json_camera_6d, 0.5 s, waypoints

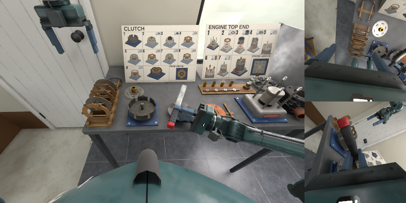R 93 35 461, -91 -33 23, 13 -80 -59, 17. L -258 -181 412, 0 70 72, 100 -2 2, 110. Base. Camera 434, 0 -70 -72
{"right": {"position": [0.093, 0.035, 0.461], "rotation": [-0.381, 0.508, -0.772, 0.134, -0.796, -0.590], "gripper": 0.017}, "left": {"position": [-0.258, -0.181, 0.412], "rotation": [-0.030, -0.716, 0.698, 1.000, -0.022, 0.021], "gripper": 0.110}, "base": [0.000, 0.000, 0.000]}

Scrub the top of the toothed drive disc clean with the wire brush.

{"right": {"position": [0.077, 0.070, 0.432], "rotation": [-0.390, 0.486, -0.782, 0.132, -0.811, -0.570], "gripper": 0.000}, "left": {"position": [-0.258, -0.181, 0.412], "rotation": [-0.031, -0.716, 0.698, 1.000, -0.022, 0.021], "gripper": 0.110}, "base": [0.000, 0.000, 0.000]}
